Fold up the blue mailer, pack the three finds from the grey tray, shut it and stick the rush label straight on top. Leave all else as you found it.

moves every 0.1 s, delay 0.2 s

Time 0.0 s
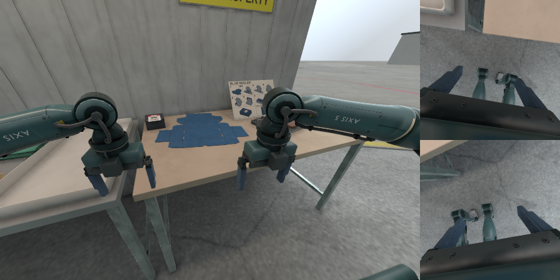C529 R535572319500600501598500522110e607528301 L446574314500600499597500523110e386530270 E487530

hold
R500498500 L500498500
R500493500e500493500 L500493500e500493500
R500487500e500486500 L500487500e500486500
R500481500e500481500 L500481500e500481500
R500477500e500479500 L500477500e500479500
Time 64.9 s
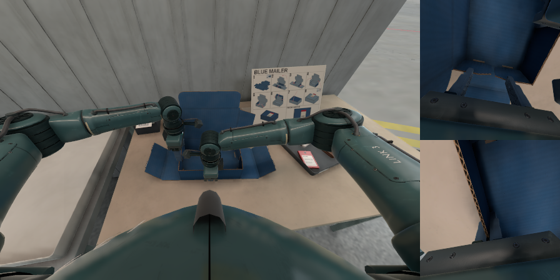C546 R501630322500600502498498600003e571553311 L469615342500600502501502400068e405551302 E500547

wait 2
R499514499 L500516493
R499510499 L500516495
R498506499 L500516496
R497502499498501500517 L500516498
hold
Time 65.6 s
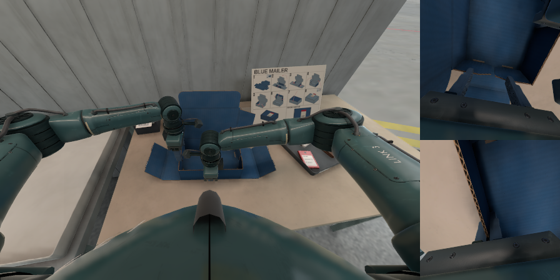C546 R501630322500600502498498600003e571553311 L469615342500600502501502400068e405551302 E500547

R498501500
hold
R501498501
R502487502
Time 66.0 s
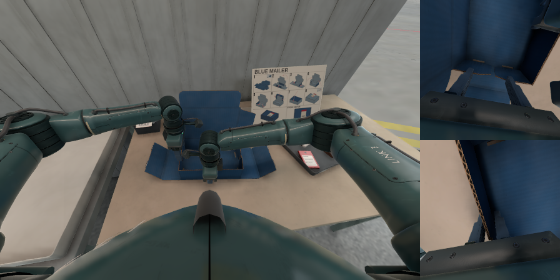C546 R500630321500600500499500600020e571553311 L469615342500600502501502400068e406550302 E500547

R502473503500499500500
R503461503
R507455503499500500480e512473501
R519462506499508500500
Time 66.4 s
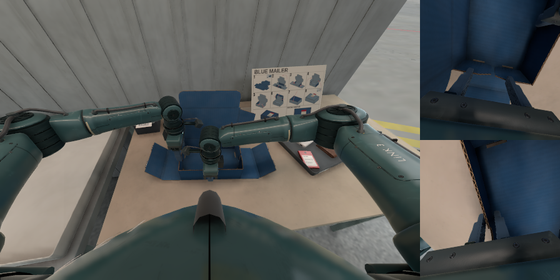C546 R501624321500600500499500600020e572550312 L469615342500600502501502400068e406551302 E500547

R531475511498518501500
R541489514497526502500
R546498516497530502500
R548503516497531502500
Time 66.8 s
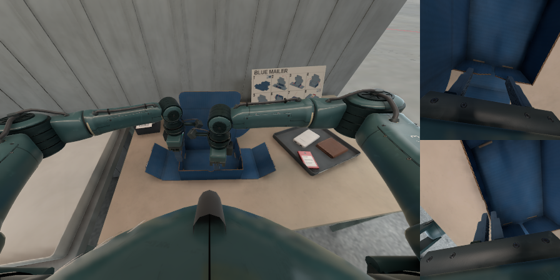C546 R509608324499600499511501599002e582542310 L469615342500600502501502400068e406551302 E500547

R549504516496532502500e540499477
R549503516496532503500
R548502517497532502500
R548502517497531502500
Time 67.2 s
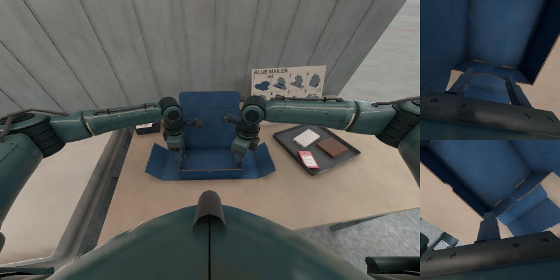C546 R529607330493600496555507583000e600542302 L469615342500600502501502400068e405551302 E500547

R548503517497531502500
R549503518497532502500
R547503517497531502500e518496480
R543502516497528502500e514497483 Le502504500
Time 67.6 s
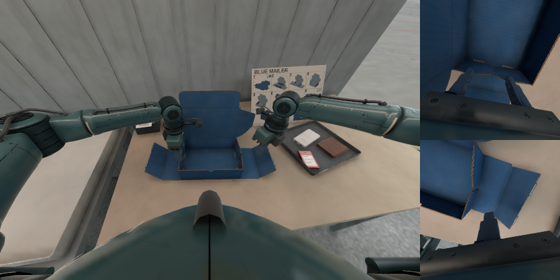C546 R551607337487599497587513548000e613542290 L469615342500600502501502400068e406551302 E500547

R536502514498523501500e510499487
R521502508499514501500
R507502503
hold
